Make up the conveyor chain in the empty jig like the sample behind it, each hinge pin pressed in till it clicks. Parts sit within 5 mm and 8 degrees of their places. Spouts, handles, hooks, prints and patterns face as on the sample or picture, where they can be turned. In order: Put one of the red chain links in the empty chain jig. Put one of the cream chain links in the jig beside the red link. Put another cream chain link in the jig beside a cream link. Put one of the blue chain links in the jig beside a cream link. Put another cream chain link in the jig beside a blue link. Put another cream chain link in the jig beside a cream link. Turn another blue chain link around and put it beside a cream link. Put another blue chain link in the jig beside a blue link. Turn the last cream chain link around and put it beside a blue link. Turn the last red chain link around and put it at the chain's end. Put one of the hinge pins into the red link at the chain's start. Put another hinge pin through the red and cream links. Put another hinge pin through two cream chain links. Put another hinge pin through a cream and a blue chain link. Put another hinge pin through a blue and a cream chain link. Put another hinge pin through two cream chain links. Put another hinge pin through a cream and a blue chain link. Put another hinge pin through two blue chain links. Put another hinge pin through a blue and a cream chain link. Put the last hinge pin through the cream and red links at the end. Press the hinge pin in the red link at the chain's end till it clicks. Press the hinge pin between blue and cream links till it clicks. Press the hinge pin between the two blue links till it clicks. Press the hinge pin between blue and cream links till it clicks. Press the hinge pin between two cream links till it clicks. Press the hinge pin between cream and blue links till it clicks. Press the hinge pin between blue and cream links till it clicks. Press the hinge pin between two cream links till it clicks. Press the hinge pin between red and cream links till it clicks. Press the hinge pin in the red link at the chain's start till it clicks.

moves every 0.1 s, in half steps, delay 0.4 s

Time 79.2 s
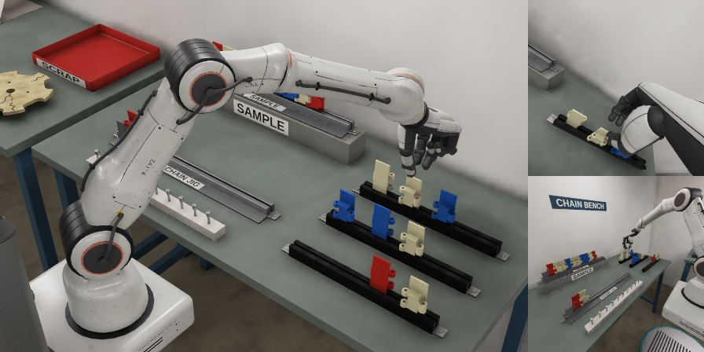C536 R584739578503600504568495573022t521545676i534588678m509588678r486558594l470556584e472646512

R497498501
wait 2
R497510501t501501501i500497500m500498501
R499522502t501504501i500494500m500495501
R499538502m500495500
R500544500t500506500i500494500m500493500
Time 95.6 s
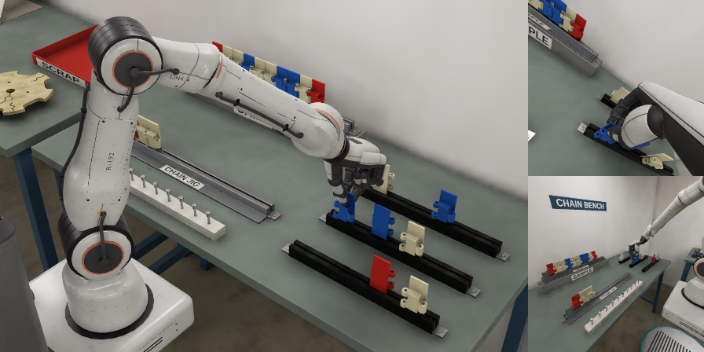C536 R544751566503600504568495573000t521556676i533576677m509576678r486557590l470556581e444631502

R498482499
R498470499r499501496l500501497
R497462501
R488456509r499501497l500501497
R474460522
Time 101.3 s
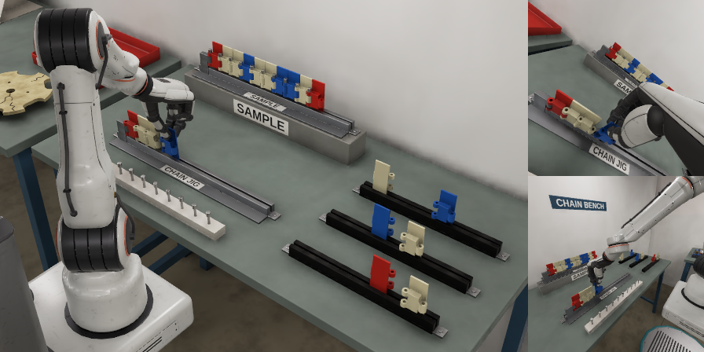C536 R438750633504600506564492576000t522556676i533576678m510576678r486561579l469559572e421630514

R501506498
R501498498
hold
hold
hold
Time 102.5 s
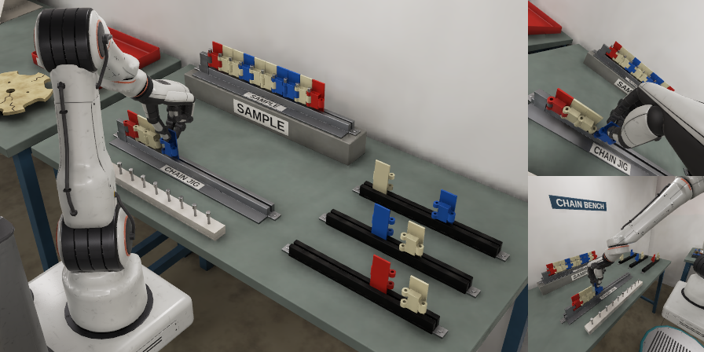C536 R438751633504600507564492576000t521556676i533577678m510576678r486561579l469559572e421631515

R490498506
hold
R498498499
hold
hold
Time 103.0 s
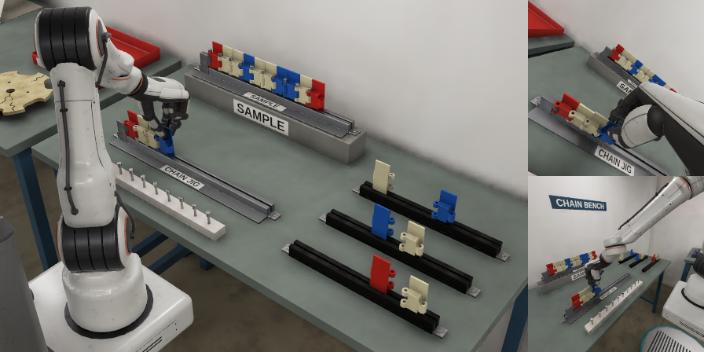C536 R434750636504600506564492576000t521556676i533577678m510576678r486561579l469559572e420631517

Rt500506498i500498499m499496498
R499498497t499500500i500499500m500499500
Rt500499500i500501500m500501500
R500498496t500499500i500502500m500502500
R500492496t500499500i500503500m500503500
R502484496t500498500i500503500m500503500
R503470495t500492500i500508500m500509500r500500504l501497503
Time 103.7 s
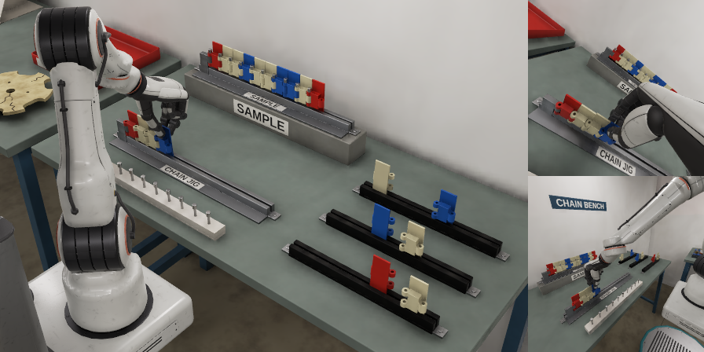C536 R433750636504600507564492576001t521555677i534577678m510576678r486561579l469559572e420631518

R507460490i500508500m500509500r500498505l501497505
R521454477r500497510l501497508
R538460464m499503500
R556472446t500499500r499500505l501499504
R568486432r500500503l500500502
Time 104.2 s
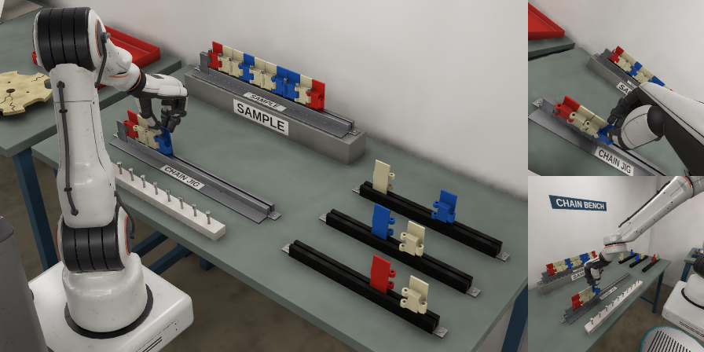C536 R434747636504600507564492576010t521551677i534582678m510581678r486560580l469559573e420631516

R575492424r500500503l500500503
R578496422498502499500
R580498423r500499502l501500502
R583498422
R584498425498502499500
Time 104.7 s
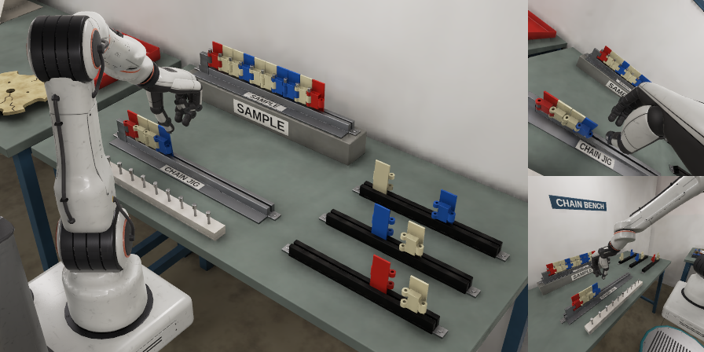C536 R445739625504600507564492577022t521545677i534588678m509589678r486558590l470555582e422628501

R583498426
R585498427498502499500
R585496430498502499500
R583498434
R579496438498502499500
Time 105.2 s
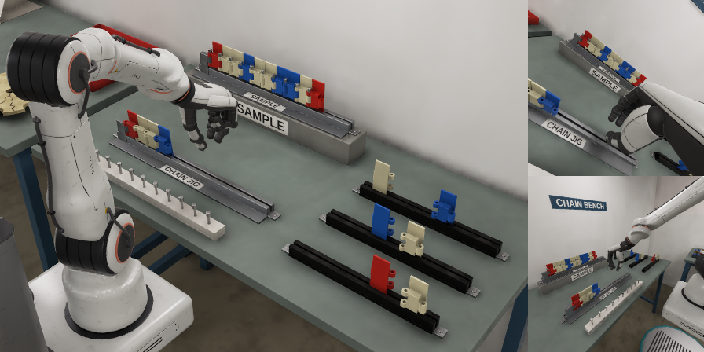C536 R467738604504600507564493576022t521545677i534588678m509589678r486557594l470555584e419628485

R578498440
R579498442
R584500441
R589498441496502498500
R592500438
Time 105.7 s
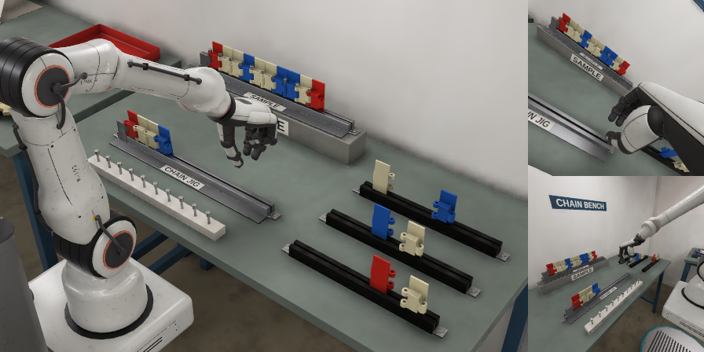C536 R489738586503600507566493575022t521545677i534588678m509589678r486557594l470555584e413629482

R594500439
R595500442498500499500
R596498445
R595498447498502499500
R596498447
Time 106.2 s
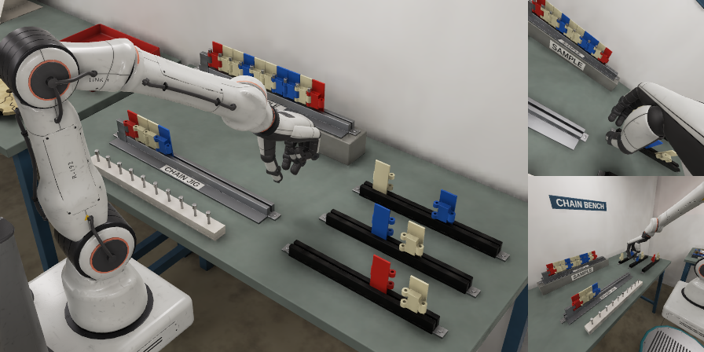C536 R512737571503600506566494575022t521545677i534588678m509589678r486557594l470555584e415628489

R596500449
R597500450
R599498451498502499500
R598498453
R594498455
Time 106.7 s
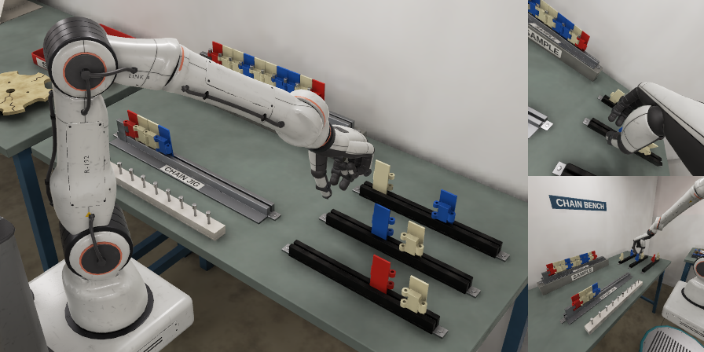C536 R541737555503600505567494574022t521545677i534588678m509589678r486557594l470555584e435629496

R589500457499502497500
R576500464
R554504475
R533504486
R514502494
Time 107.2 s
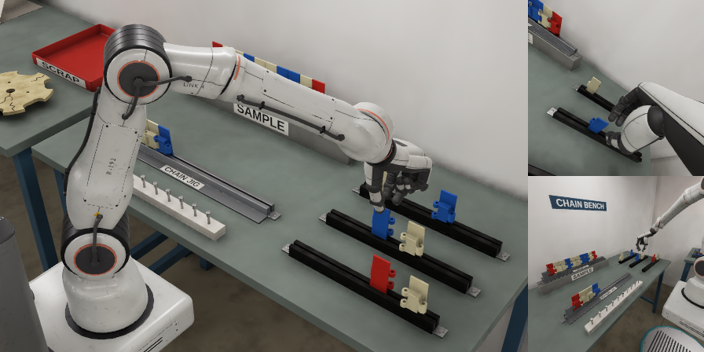C536 R565737543502600504567495574022t521545677i534588678m509589678r486557594l470555584e452633497

R503500499
hold
hold
R497498501498500499500
hold
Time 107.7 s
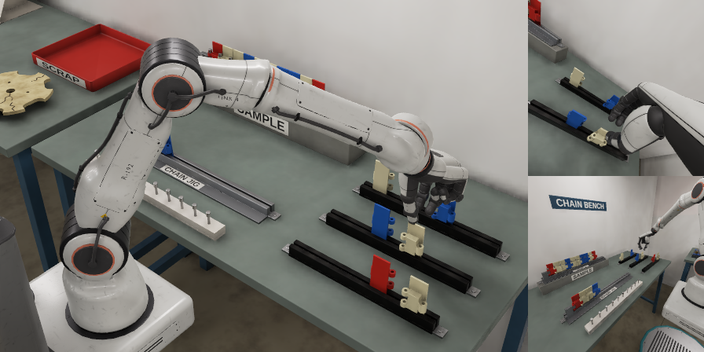C536 R579739537502600504568495574022t521545677i534588678m509589678r486557594l470555584e463638497

hold
R497510501t500505500i500495500m500494500
R497524501
R497538501t500505500i500495500m500494500
R497542501t500505500i500495500m500494500
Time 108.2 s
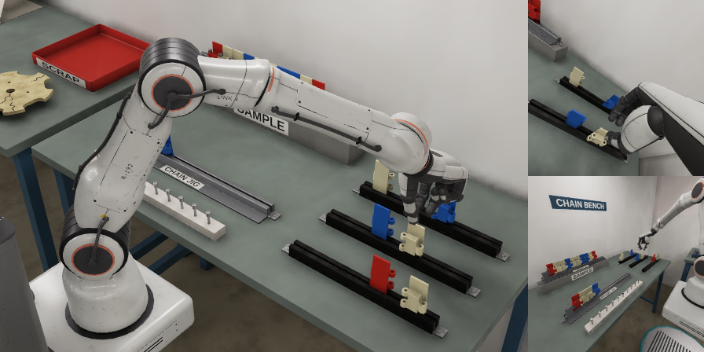C536 R579739537503600503568495573022t521545677i534588678m509589678r486557594l470555584e463638497

R496538500t500505500i500495500m500494500
R496528500t500505500i500494500m500494500
R498512499t500505500i500494500m500494500
R498502499t500501499i500499499m500498499
Rt501506498i499499499m500497498r500501499l500500499
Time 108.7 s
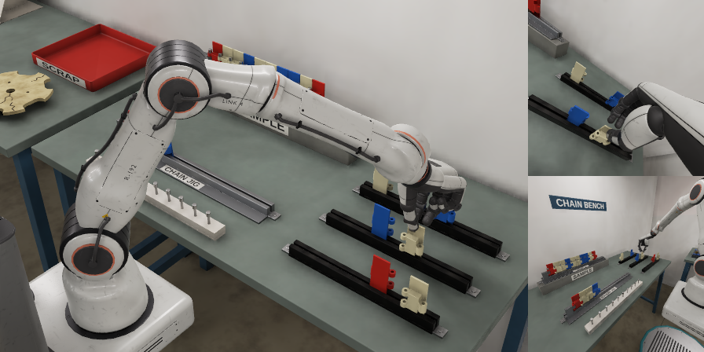C536 R579746537503600503568496573009t521551677i534582678m509581678r486557594l470555584e465639497

Rt501511496i499497498m500495496r500500496l501500496
Rt501513495i499496498m500494496
Rt501512496r500500496l501501496
Ri499495498m499493497r500500496l501501496
Ri499495499r500500496
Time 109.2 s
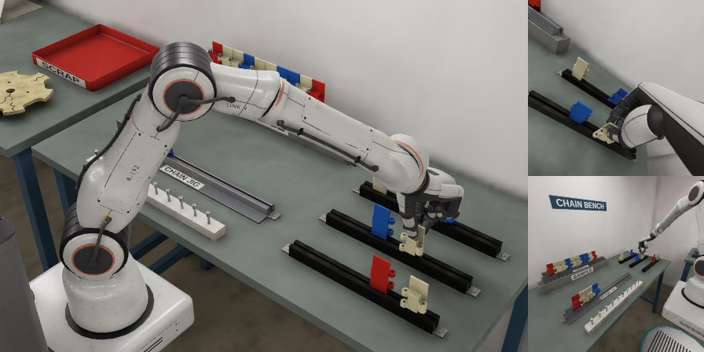C536 R578750537503600503568495573002t521554677i534576678m509577679r486557593l470555584e467640497

Rr500501496l500501497
Rr499501496l500501497
R496498500
R495498502t501512496r499501496l500501497
hold
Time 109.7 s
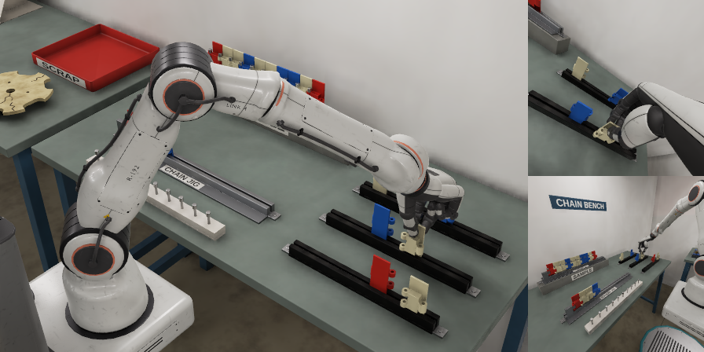C536 R578750537503600503568495573000t521556676i534576677m509577678r486557587l470556578e467640497

hold
Rr500502499l500501499
hold
R498494499
R498488499r500502499
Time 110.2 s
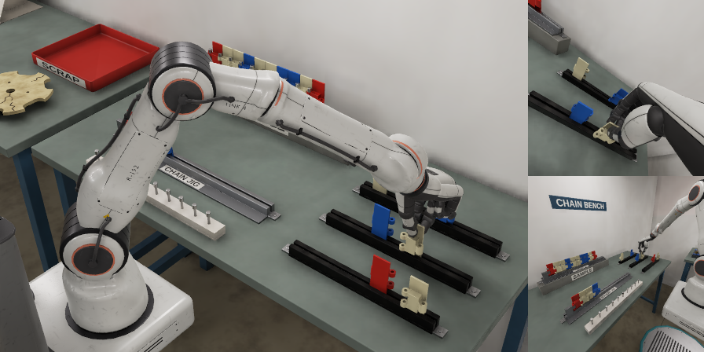C536 R578750537503600503568495573000t521555676i533576678m509576678r486558581l469558573e466640497

R498476499
R498462499
R495446502
R491434504
R483424511
R474414515
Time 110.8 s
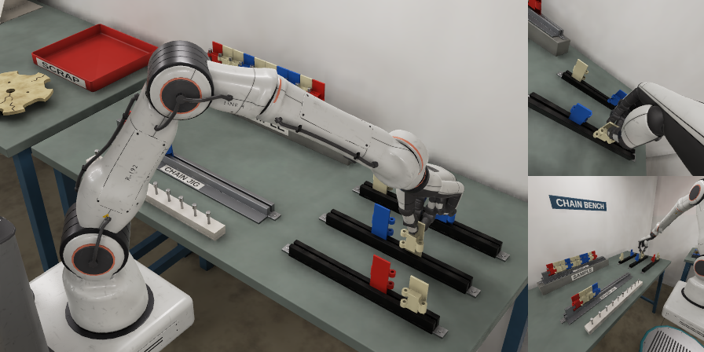C536 R578747537503600503568495574000t521555676i533576678m509576678r486561580l469559572e466639497

R463416523
R448428533
R432452545
R420472552500500500500
R410490558
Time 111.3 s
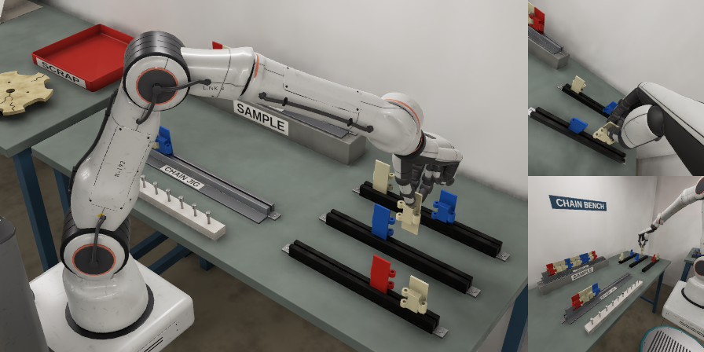C536 R574728540504600504568495573000t521555676i534576678m509576678r486561580l469559572e457635497

R407500559
R406508561502500501500
R406512561
R406514561
R408516562
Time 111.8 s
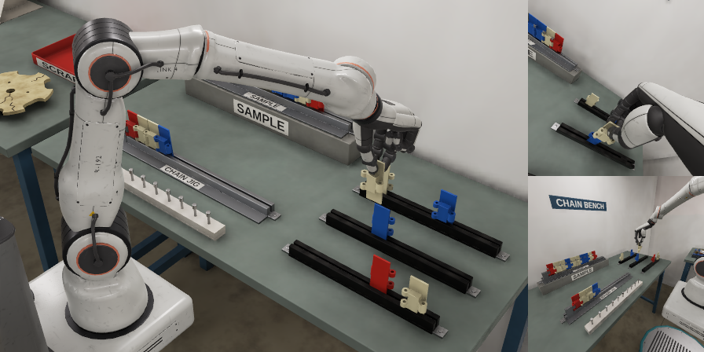C536 R554719553504600503568495573000t521555676i534576678m509576678r486561580l469559572e439629497

R408518562
R409518560
R406518561
R409516560
R408518562502500501500
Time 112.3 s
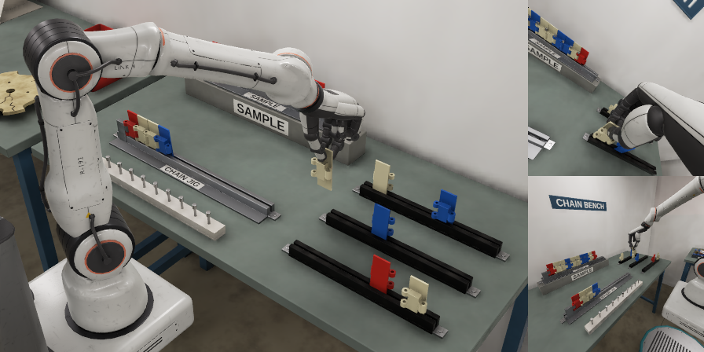C536 R529723570504600504568494573000t521555676i534576678m509576678r486561580l469559572e423628493

R408518562
R406518561
R408518562502498501500
R408520562
R408518562504500502500
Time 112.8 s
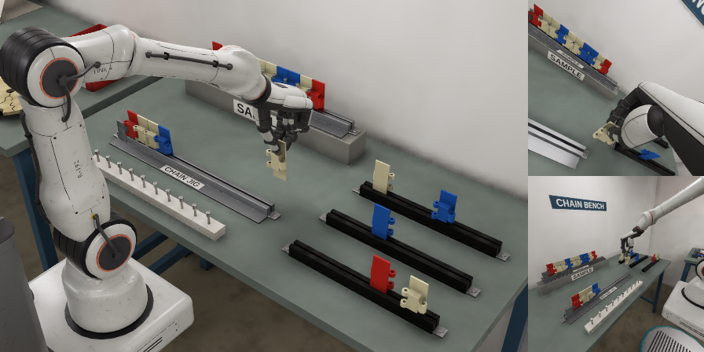C536 R504728587505600504568494573000t521555676i534576678m509576678r486561580l469559572e416628488

R408518562
R409518560
R409520560
R409520560
R412520557502500501500
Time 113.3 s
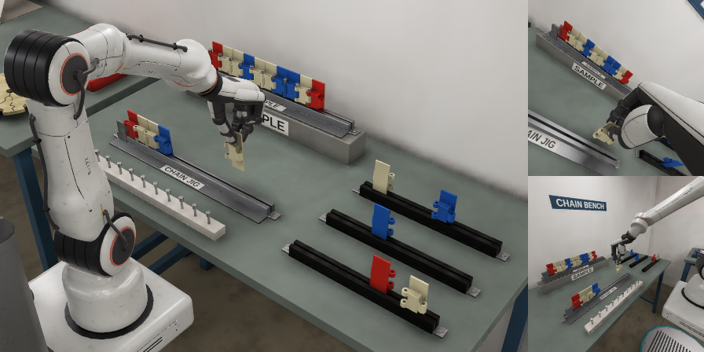C536 R479733604505600505568493573000t521555676i534576678m509576678r486561580l469559572e419628487

R419518554
R434518542
R454516530
R475512516
R490508506
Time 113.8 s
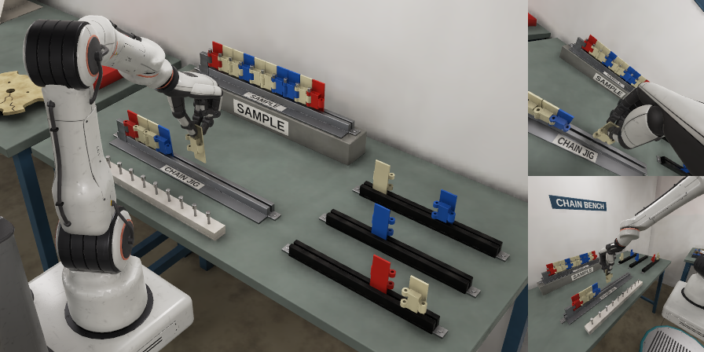C536 R454739620506600505568492573000t521555676i534576678m509576678r486561580l469559572e422628497

R498502499
hold
hold
hold
hold
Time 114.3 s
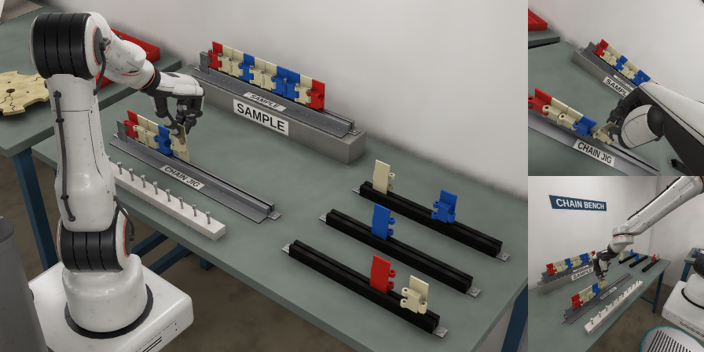C536 R445743626505600505568493573000t521555676i534576678m509576678r486561580l469559572e422629506

hold
R504500497
R505500496
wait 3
R501498498500498500500
R501502498502496501500
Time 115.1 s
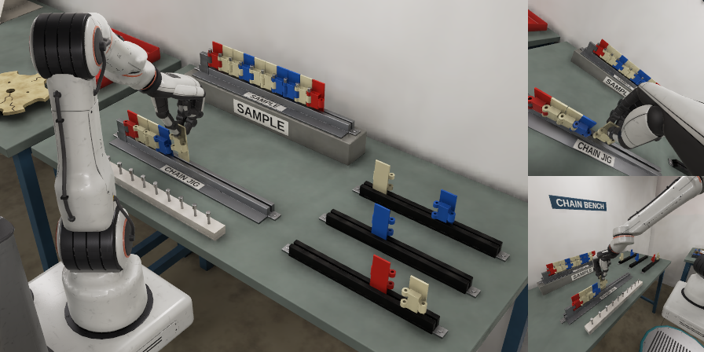C536 R445743626505600506568493573000t521555676i534576678m509576678r486561580l469559572e422629506

R501506498504494502500
R501508498
R501508498503498499500
R501508498
R501510498
R501510498
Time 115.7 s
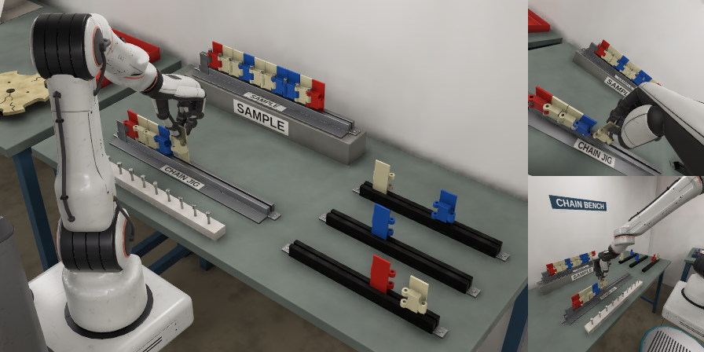C536 R445744626504600507566492575000t521555676i534576678m509576678r486561580l469559572e422629506

R502510496
R502508496
R499508497
R499508497
R501508498
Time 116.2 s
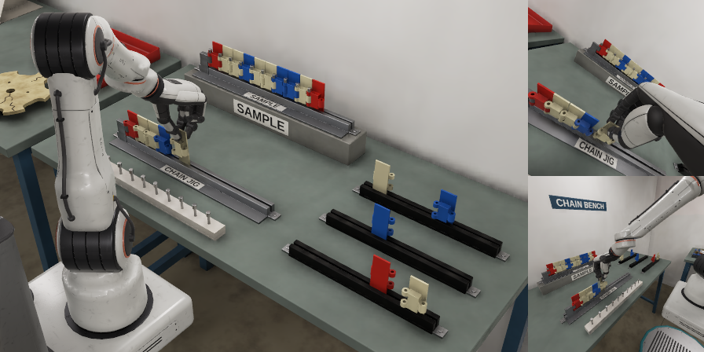C536 R446747626504600508565491575000t521555676i534576678m509576678r486561580l469559572e422629507

R501506498
R501504498
R501504498
R502504496
R501498498
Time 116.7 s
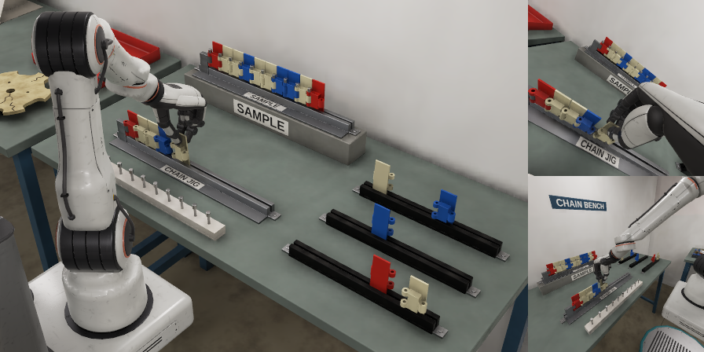C536 R445750626504600508565491575000t521555676i534576678m509576678r486561580l469559572e422629509

hold
hold
hold
hold
hold
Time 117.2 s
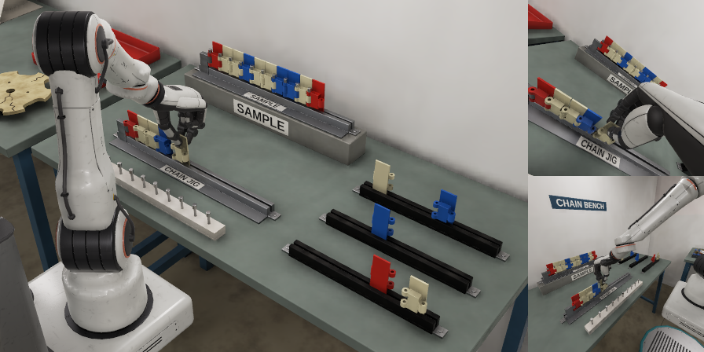C536 R445750626504600508565491575000t521556676i534576678m509576678r486561580l469559572e422629509

hold
R497498501
R493496505
R489496508
R486496509
R486498509
R490498506
R496498503
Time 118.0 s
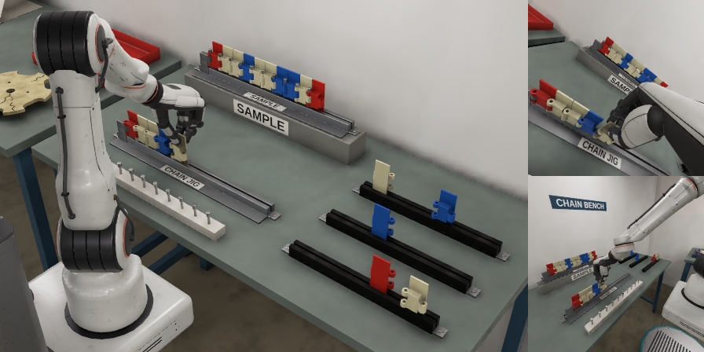C536 R444750628504600508565491575000t521556676i534576678m509576678r486561580l469559572e422629510

hold
hold
hold
R499498497t500506498i500498499m500497498
Rt499500500i500499500m500499500
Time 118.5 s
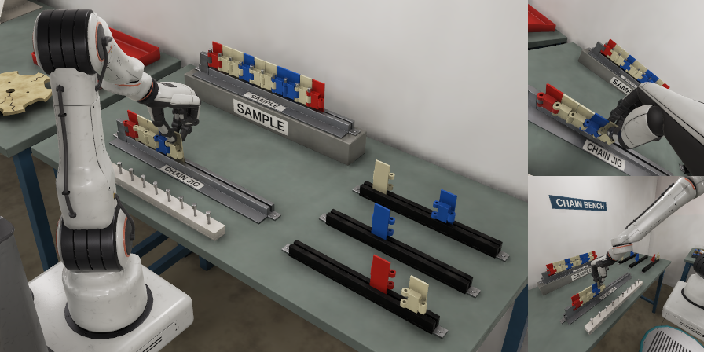C536 R442750630505600508565491575000t521556676i534576678m509576678r486561580l469559572e421630512

R500498496t500499500i500501500m500501500
R500496496t500499500i500502500m500502500
R500492496t500498500i500503500m500502500
R502484496t500498500i500503500m500503500
R505472496t500492500i500509500m500509500r500497504l501498503
R509460491m500509500r500496505l501496505
R525458479i500507500r500499507l501497508
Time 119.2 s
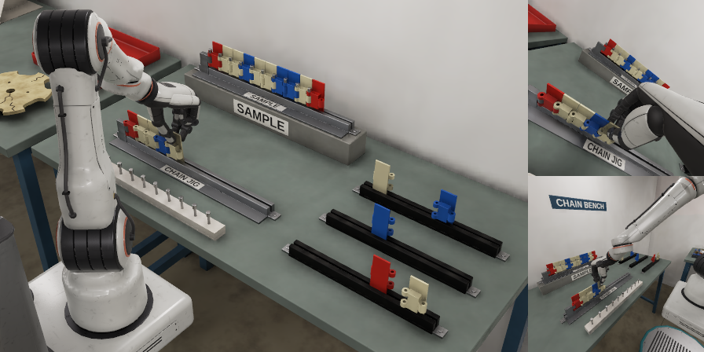C536 R441750629504600508565491575003t521553676i534577678m509578678r486561580l469559572e421630511

R541462465r500499505l500499505
R561474451499500502500l501500503
R573484440r500500503l501500502
R582494433r500500503l501500502
R584496432r500500503l500500503
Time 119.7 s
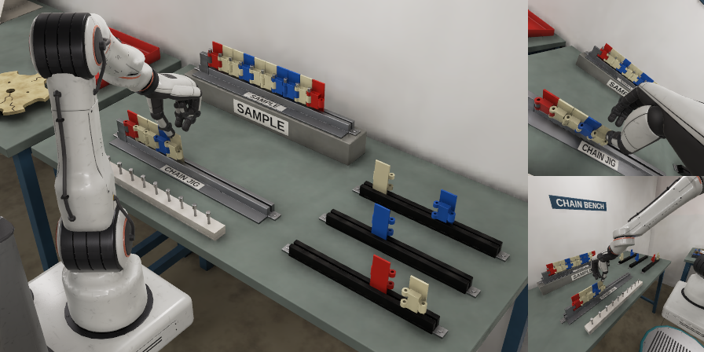C536 R444743627504600508565491575020t521546676i534587678m509587678r486558585l469555578e422628505

R584498429498502499500r500500503
R585498427r500500503l500500502
R585498427498502499500
R584498429
R578498431
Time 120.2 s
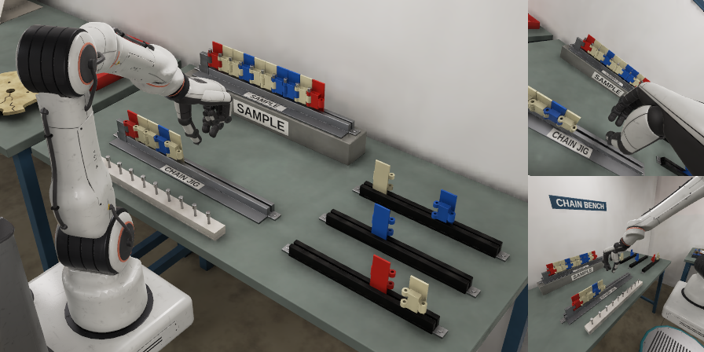C536 R463739612503600508565492576022t521545676i534588678m509588678r486558591l470555582e421628491

R572496434
R569496435
R568498437496502498500
R569500435
R572500430497500501500
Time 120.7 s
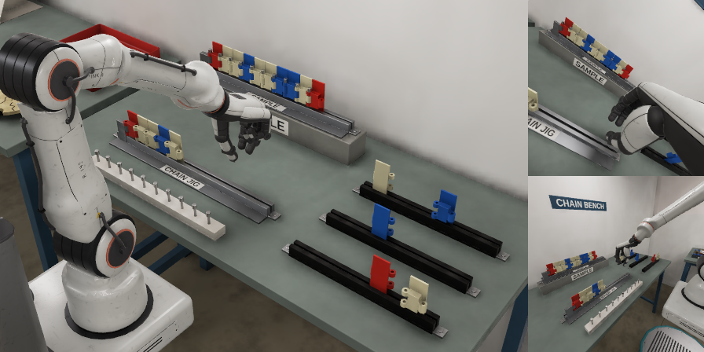C536 R485739593503600508566492575022t521545676i534588678m509588678r486558593l469555584e416628484

R575500424
R577500424
R576500423
R575500420496502498500
R575500420
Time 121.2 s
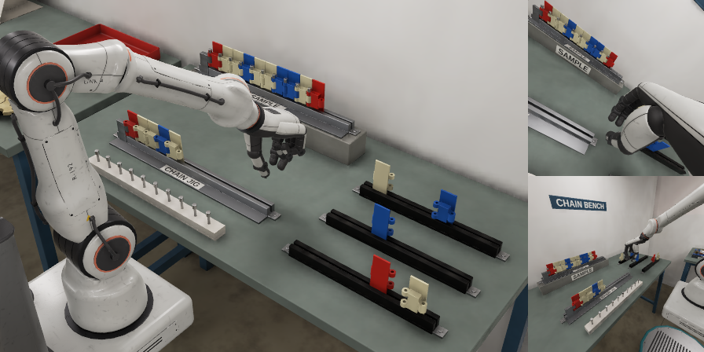C536 R504738576503600507566493574022t521545676i534588678m509588678r486558593l469555584e413628486

R573500419
R572500416
R571500415
R571500415
R570498417496502500500
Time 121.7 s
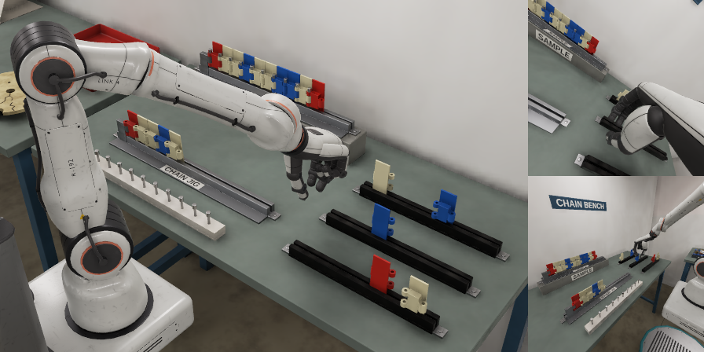C536 R525738555503600506567493574022t521545676i534588678m509588678r486558593l469555584e419628492

R568498416
R568498416
R566500415
R566498415
R564498414
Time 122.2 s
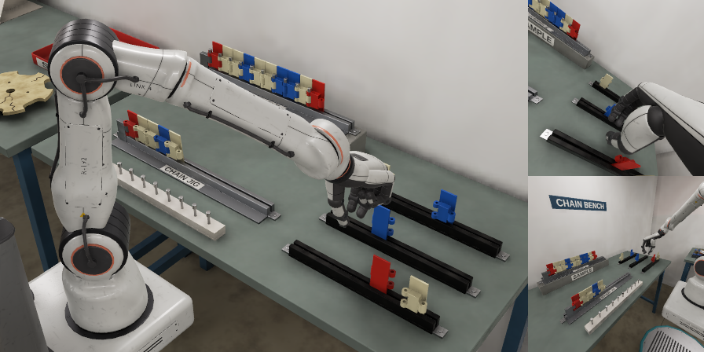C536 R544738532503600506567494574022t521545676i534588678m509588678r486558593l469555584e433628493

R559500420498502499500
R553502431
R539504448
R525504466
R511504483
